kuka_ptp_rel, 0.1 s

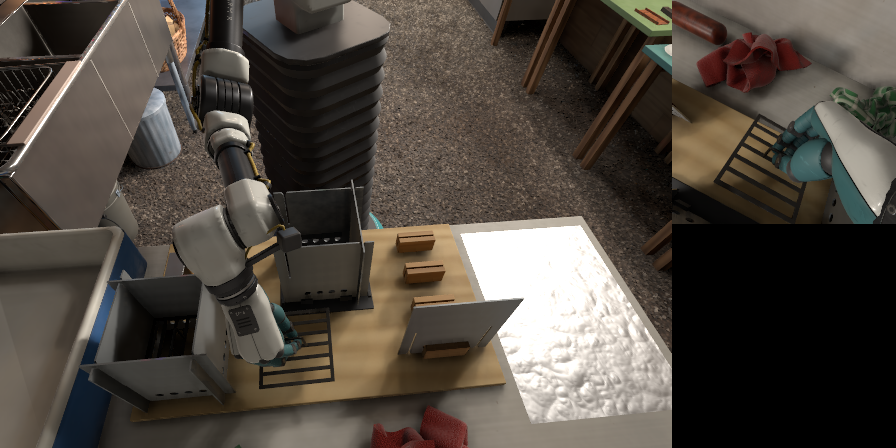R joints 37 30 59 35 -70 19, 583 -455 132, -1 40 -92, 88 -43 -20, 0, tips 15 41 124, 21 53 126, 4 50 124, -12 52 122, -28 49 110. Torso joints 457. Base. Camera 809 -530 710, -51 37 -78, 59 81 0

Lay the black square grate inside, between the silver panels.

PTP_REL {A1 0.23, A2 0.73, A3 3.16, A4 0.18, A5 -2.99, A6 1.64}
